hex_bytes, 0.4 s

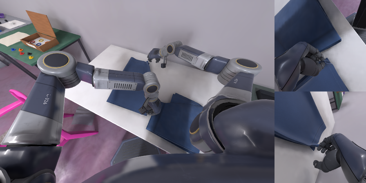R 135 480 622, 17 87 47, -94 0 35, 31, tips 15 24 125, 21 70 125, 4 70 125, -13 71 121, -28 73 109. L 57 519 208, -40 90 15, -83 -43 35, 0, tips 17 -44 122, 23 -57 125, 4 -52 124, -12 -51 122, -27 -53 109. Base. Head -15 56. Camera 1331, 0 83 56, 100 0 0

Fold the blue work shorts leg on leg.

8007FF800800800800ACD8008008008008008008008008008008008008008008008017E981F800800800FFF80A7EE7FF7F68128048008008008008008007FE813800800800800800800
